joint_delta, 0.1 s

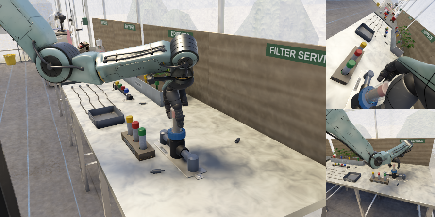R joints -10 29 71 37 -104 -103, 586 210 145, 9 4 -99, -49 87 -1, 64, tips 19 14 149, 31 98 150, 8 97 150, -14 48 77. Torso joints 832. Base. Camera 811 -627 500, -29 89 -35, 96 29 -5

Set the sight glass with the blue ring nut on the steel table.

R506429620502571580499t500499500i500501500m500500500r500500503 B500500500
